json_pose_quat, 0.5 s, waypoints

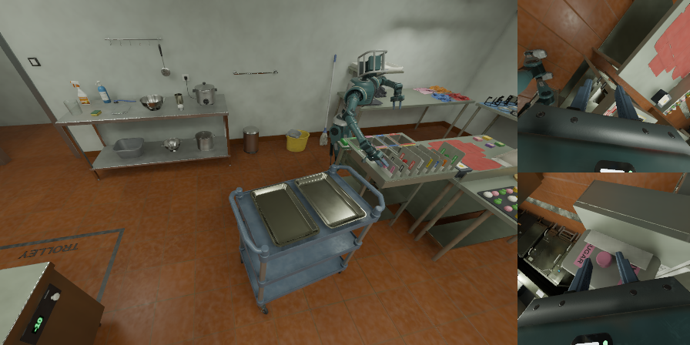R 500 -677 982, 79 18 -58, -58 50 -64, 43. L 367 296 1073, 36 -7 -93, 91 -18 37, 42. Base. Camera 488 -2187 1882, -46 61 -64, 79 62 3
{"right": {"position": [0.500, -0.677, 0.982], "rotation": [0.431, -0.478, 0.750, -0.153], "gripper": 0.043}, "left": {"position": [0.367, 0.296, 1.073], "rotation": [0.147, 0.758, 0.625, 0.118], "gripper": 0.042}, "base": [0.000, 0.000, 0.000]}

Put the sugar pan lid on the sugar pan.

{"right": {"position": [0.514, -0.674, 0.973], "rotation": [0.431, -0.477, 0.750, -0.155]}, "left": {"position": [0.367, 0.297, 1.074]}}
